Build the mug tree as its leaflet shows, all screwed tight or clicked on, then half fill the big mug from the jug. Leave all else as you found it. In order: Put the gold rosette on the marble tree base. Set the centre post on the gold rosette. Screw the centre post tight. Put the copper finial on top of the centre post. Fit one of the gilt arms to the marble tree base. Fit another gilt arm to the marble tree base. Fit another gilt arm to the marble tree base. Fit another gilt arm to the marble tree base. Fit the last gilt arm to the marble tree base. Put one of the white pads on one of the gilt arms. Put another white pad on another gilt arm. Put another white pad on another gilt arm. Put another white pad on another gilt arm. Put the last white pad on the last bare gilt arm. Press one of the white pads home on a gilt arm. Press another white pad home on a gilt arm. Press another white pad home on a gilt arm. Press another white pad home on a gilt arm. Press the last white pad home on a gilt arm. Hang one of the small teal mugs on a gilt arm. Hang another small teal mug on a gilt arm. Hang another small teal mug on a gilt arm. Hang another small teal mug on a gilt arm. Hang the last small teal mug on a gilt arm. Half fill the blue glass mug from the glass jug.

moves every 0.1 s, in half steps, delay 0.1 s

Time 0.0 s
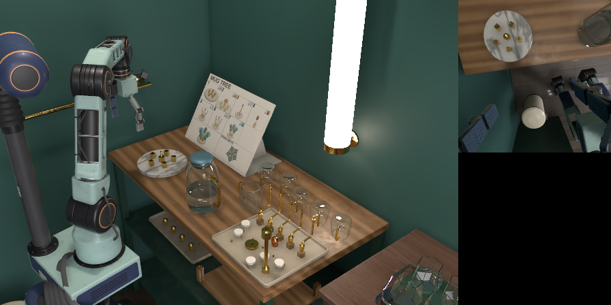C530 R409699652500600501570500429138e409624564

hold
E509500
E531499
E553499
E561499
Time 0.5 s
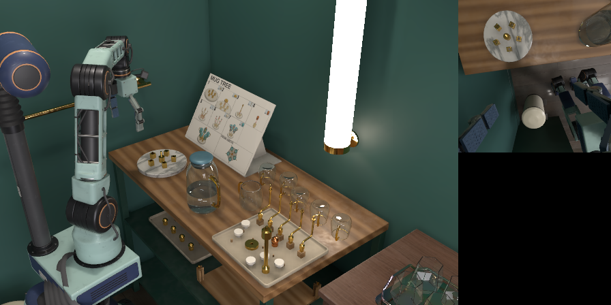C530 R409699652500600501570500429138e409624564

E547499
hold
hold
hold
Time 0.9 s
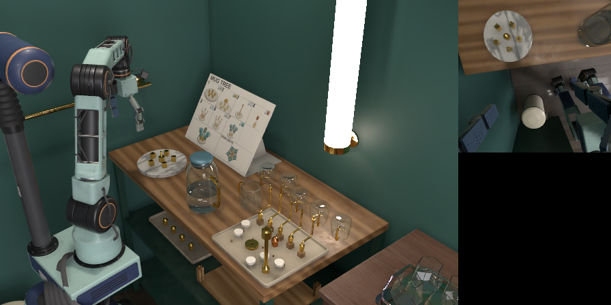C530 R409699652500600501570500429138e409624564

hold
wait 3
R500496500
R500486500e500486500
R500472500e500470500
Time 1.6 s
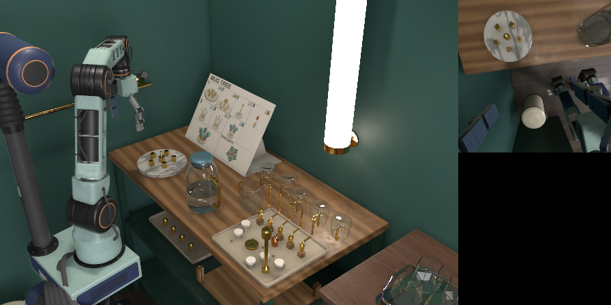C530 R409698652500600501570500429138e409624564

R500462500e500460500
R500454500e500458500
R500446500e500458500
R500452500e500458500
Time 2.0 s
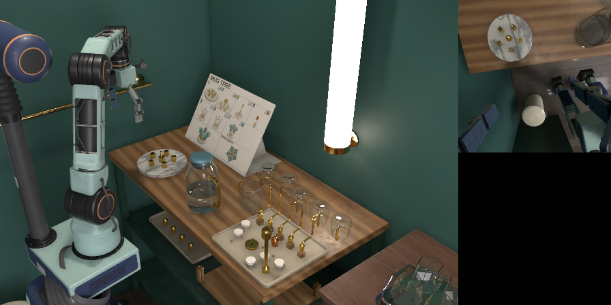C530 R409687652500600501570500429138e409614564

R500458500e500458500
R500462500e500458500
R500460500e500458500
R500458500e500458500
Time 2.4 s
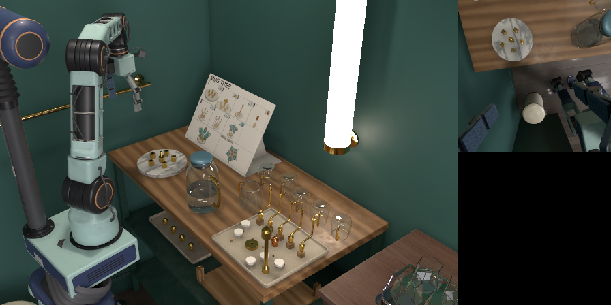C530 R409678652500600501570500429138e409605564

R500458500e500458500
R500458500e500458500
R500460500e500458500
R500460500e500458500
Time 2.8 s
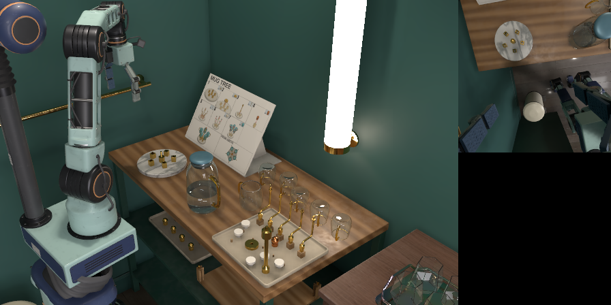C530 R409669652500600501570500429138e409596564

R500460500e500458500
R500458500e500458500
R500460500e500458500
R500464500e500458500
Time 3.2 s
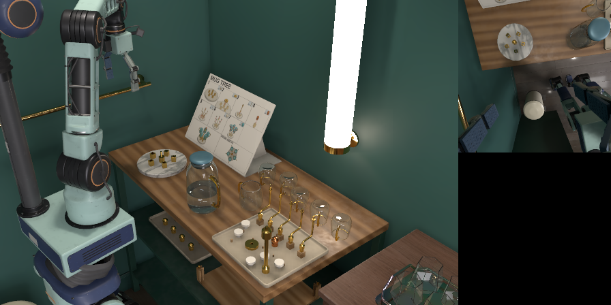C530 R409660652500600501570500429138e409587564

R500472500e501462501
R500486500e501478501
hold
hold
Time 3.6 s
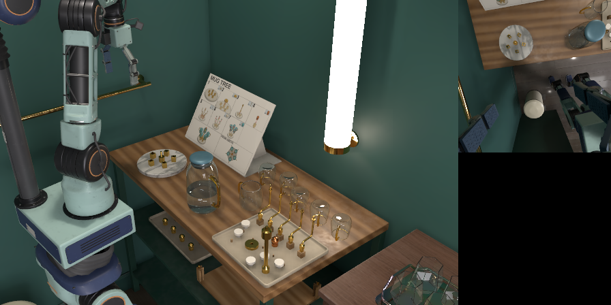C530 R409657652500600501570500429138e410581564

R500498500
hold
hold
B504502495
B513507481
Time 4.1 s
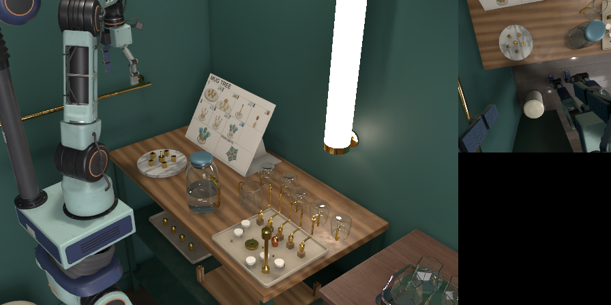C530 R409657652500600501570500429138e410582564

B525512465
B531515457
B527513462
B515507479
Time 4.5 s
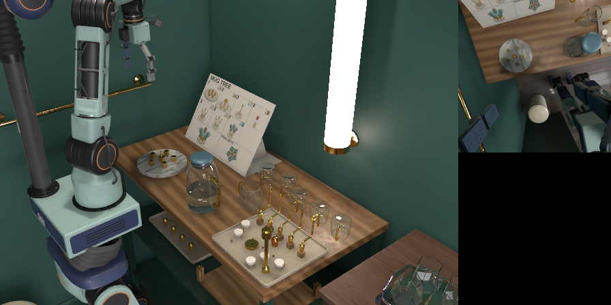C530 R425657662500600500562500422138e415582572

hold
hold
hold
hold
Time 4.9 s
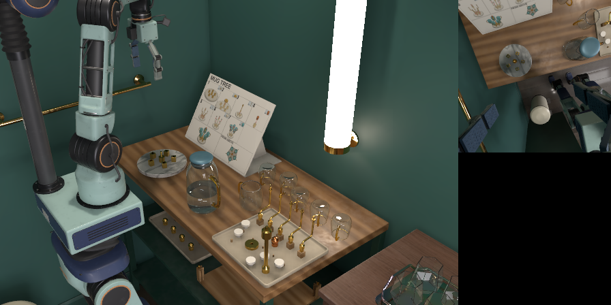C530 R428656663500600501561500421138e418582576

hold
hold
hold
Re510500500
Re518502499
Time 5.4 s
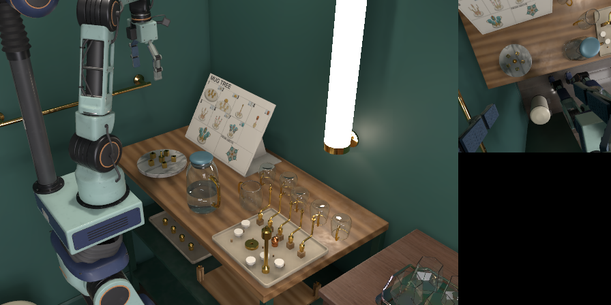C530 R429656663500600501561500421138e418582576

Re521502498
Re522504497
Re526504499
Re528504499
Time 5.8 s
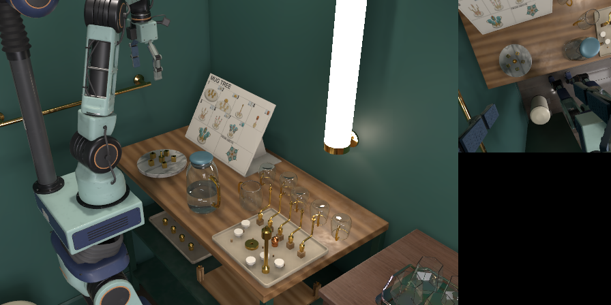C530 R429657663501600500561500420138e424582575

Re531506498
Re533508499
Re537510500
Re542512501
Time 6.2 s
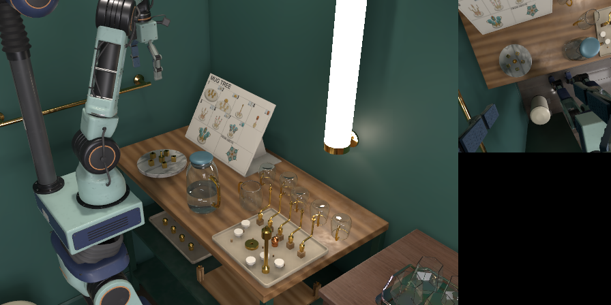C530 R429656663500600501561500420138e431584575

Re548514503
Re551518505
R501496498500500500460e545518503
R502488497500500500460e521508498
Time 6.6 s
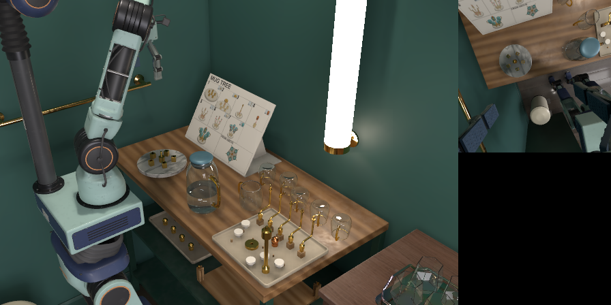C530 R429656663501600501560500420138e441587576

R510486487500500500460e502498487
R525494469500500500460
R544512451501500498460
R560532433501502498460e484482428
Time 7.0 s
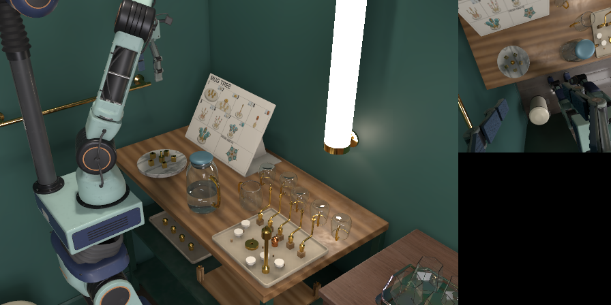C530 R434656657501600501560501420092e440585568

R570550423501502498461e490486423
R575562419501502498500e500494423
R575566416501502496500e514504428
R575568416
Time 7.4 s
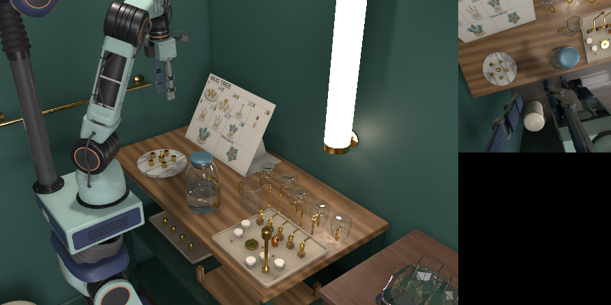C530 R450668640503600503560500420053e440584552

R574570418501502498500
R574570421502502497500
R573570419
R573570419501500496500
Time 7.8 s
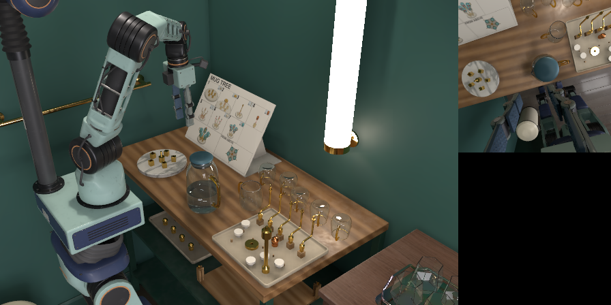C530 R466684622505600504559501419053e446588537

R573572419501502496500e519522447
R573572419e520524450
R571572421501502496500e516526455
R573570422
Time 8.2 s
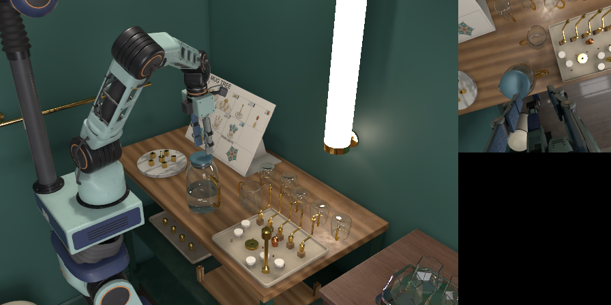C530 R482700605507600505558500419053e451594526

R571572421501502496500
R570572423502502497500
R569576424e529538462
R568580426501502496500e535544463
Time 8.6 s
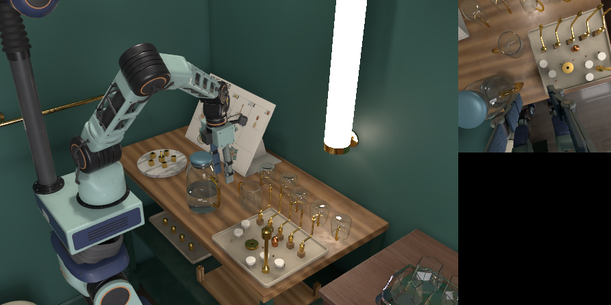C530 R496714590508599507557501418053e454599519

R566582432e535544466
R558580439501502496500e535546473
R552580447e535548476
R542578457501500496500e534546485
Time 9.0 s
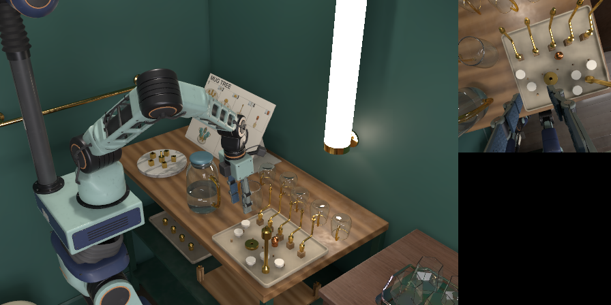C530 R510734574510599508557501418053e464613510

R531572468e530540493
R519556482e527530500
R509542492e522522504
R504526498e514512505
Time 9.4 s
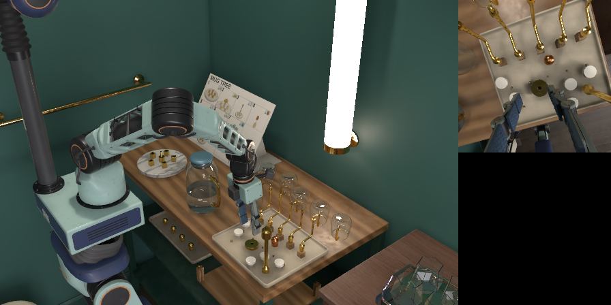C530 R514747569511599508557501418053e470620508

R503514500e508506503
Re503502502
hold
R499500502
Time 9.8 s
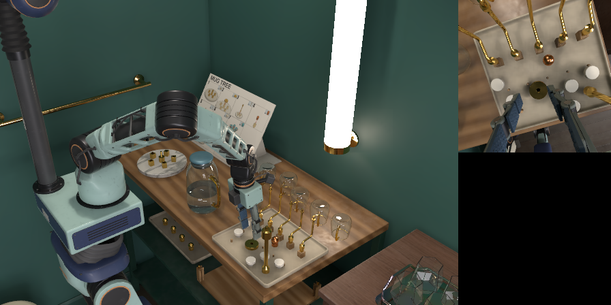C530 R515749569511599508557500418053e471621509

hold
R500500500
R501502498
R502510497
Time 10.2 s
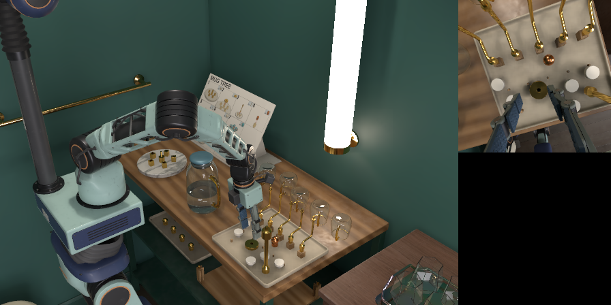C530 R515749569511599508557500418053e471621509

R502522494
R504534491
R504540491e517526498
R501538496e517526498
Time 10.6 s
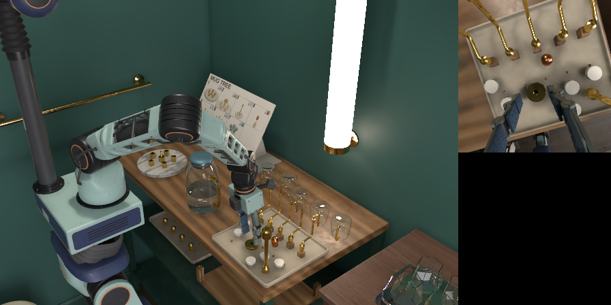C530 R516756567511599508557500418053e474626509

R500528497e512520501
R500520500e509512502
R502510501e506506502
R500504500e502502501
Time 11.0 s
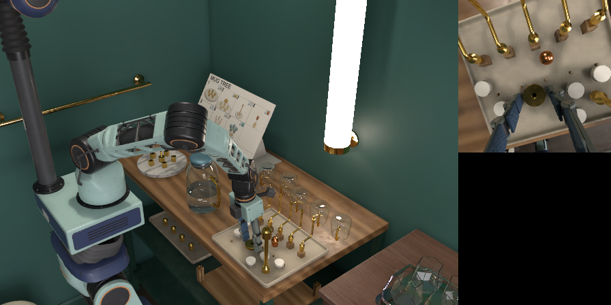C530 R516761567511599508557500418053e476629509

hold
hold
R500500500500502500481
R500500500
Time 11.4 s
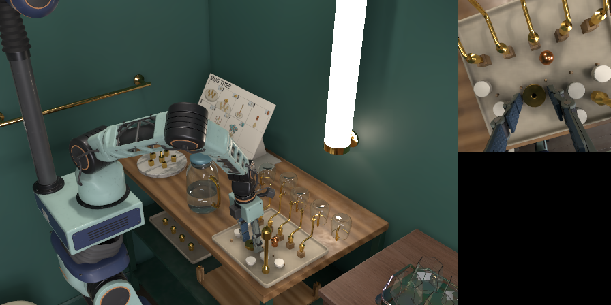C530 R516761567511599508556500417053e476629509

hold
hold
hold
hold
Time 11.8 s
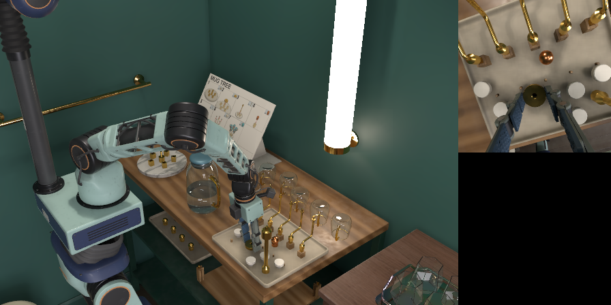C530 R516761567511599508556500417043e476629509

hold
hold
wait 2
R500488500
R500470500
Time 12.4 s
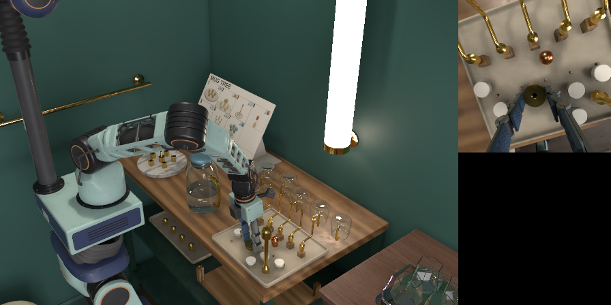C530 R515761567511599508556500417043e476629509

R499444502
R498422503500498500500e462454491
R495406506e453450490
R492396511500498500500e448446493
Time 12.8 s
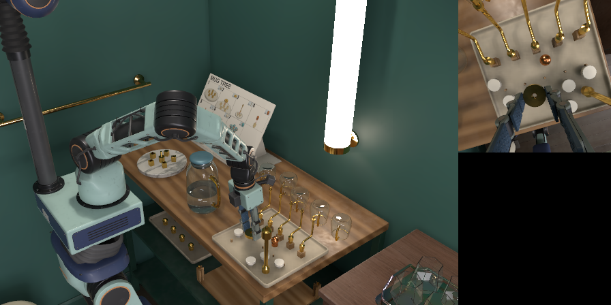C530 R515744568512599508557500418043e468618508

R487394520500496500500e448446499
R482398527e452450504
R475400536500494503500e456454509
R469404549500492503500e459460515
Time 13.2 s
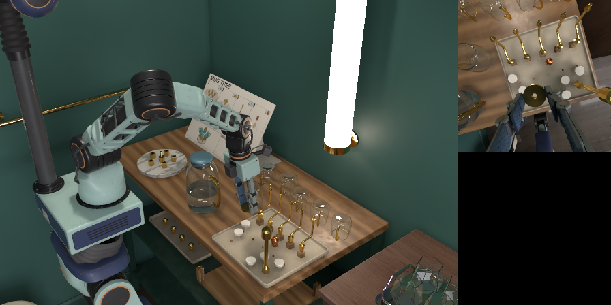C530 R511722573511599508559500419043e457607509

R458410563500490500500e466462522
R447418578500488500500e476464529
R439432592499486502500e489470539
R432450601500484503500
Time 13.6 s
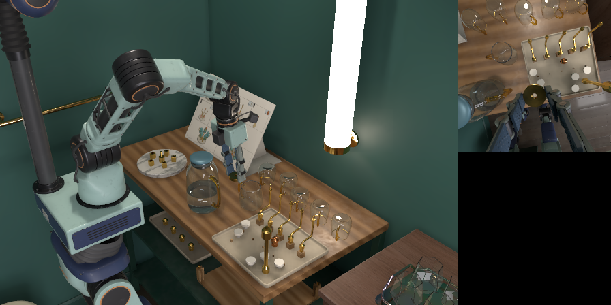C530 R502705587511599508565499424043e451600513

R428466606502482501500
R428478606502482501500e517482560
R427488608502484501500e524488568
R426496609502484501500e526490579
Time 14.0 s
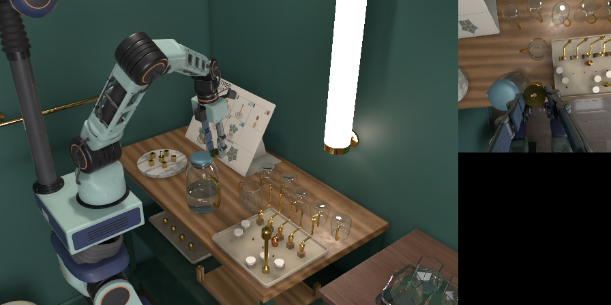C530 R486698610509599509574499433043e452595525

R427506608502482501500e524494585
R427512608502482501500e527500590
R427520608502484501500e528508596
R428526606502484501500e528514600
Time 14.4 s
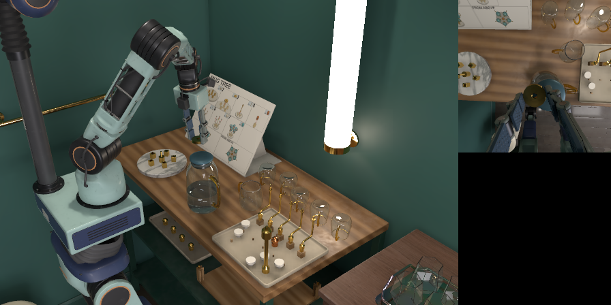C530 R470700633508599510582499443043e457593545

R428534606503484500500e527524605
R431540603503484500500e526532606
R433546600503484500500e522538608
R433552600503484500500e515546611
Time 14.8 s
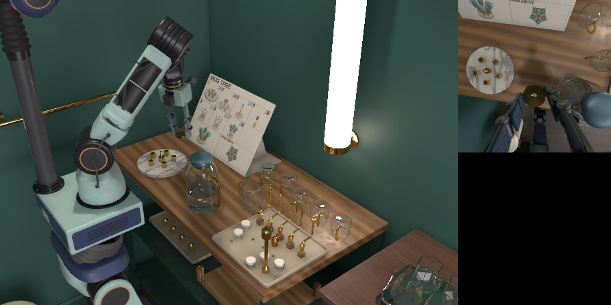C530 R452709659506599511589499454043e464600574

R434558598503484500500
R437560595503484500500
R439562592504486501500e495562601
R443566587504486501500
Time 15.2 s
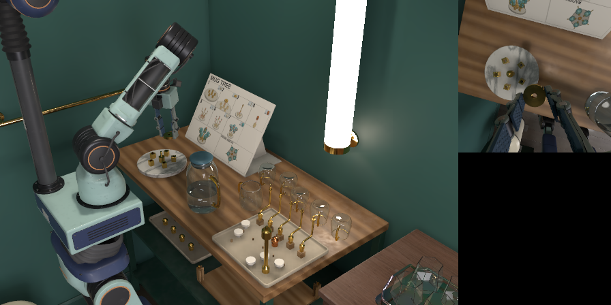C530 R439721677505599512593499464043e464609593

R453568573503488500500
R463566557503492500500
R478556536503494500500
R492544517
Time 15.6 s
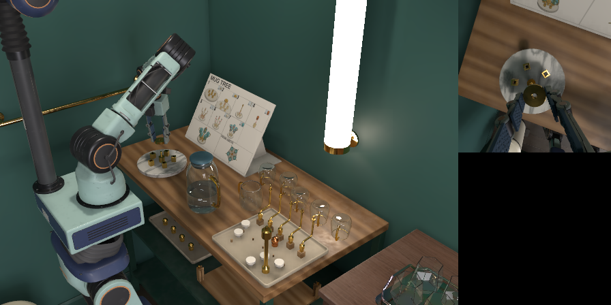C530 R429736692505599513596499471043e459624614

R499530504e507524510
R502520501e508516503
hold
hold
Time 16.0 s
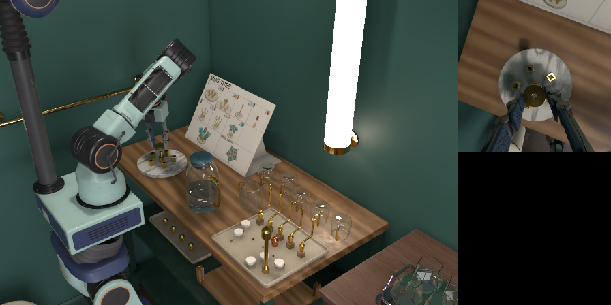C530 R428741693504599514596500472043e460628616

hold
R501500498
R500502500
R501510506498500499500
R502518511497500498500
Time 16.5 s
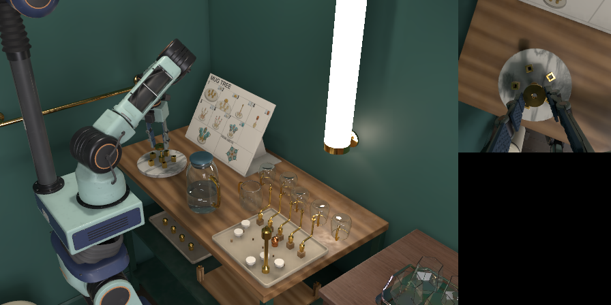C530 R429741693504599514596500472043e460628615

R500522510
R499522504
R502518501
R500516500
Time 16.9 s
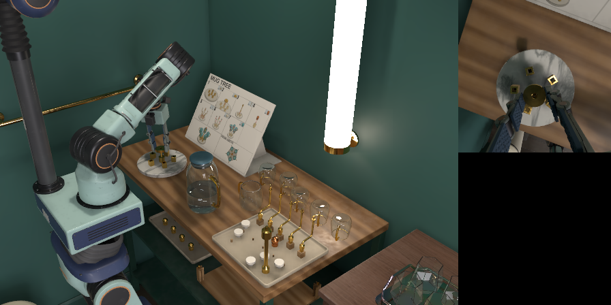C530 R429746694505599512596498472043e459631619

R500510500
hold
hold
R500510500
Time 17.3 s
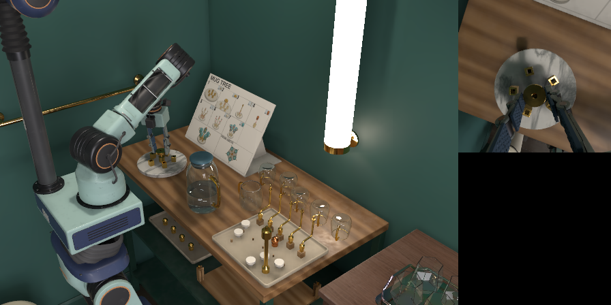C530 R429748694505599512596498472043e458632619

R500522500
R500524500
R501518498500500500510
R500510500
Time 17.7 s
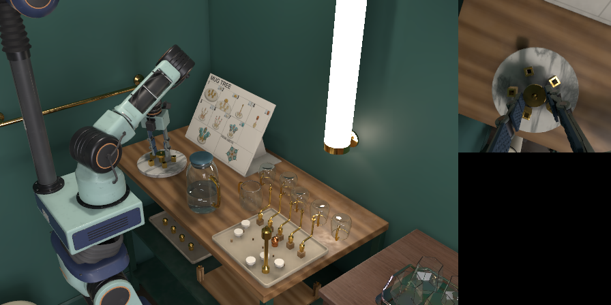C530 R429752694505599512596498472043e458634621

hold
hold
hold
hold
R500486500
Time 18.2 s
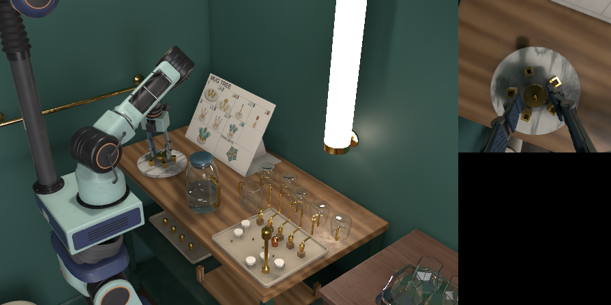C530 R429753694505599512596498472053e458635621

R501470498
R504444495e508472479
R506422489500498500493e511460468
R516410475499496502500e513446452
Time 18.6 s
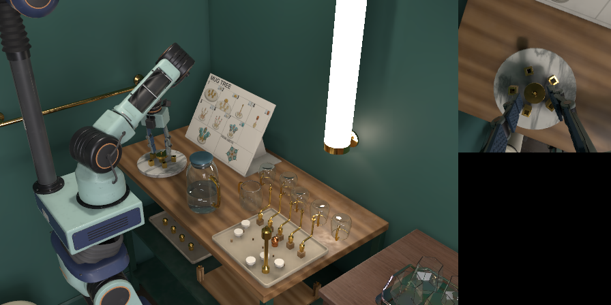C530 R429744694505599512596498472053e459628616

R525408459497494500500e515440439
R536412442497492500500e522440427
R544418428496490499500e523440415
R553426415496488499500e524444404
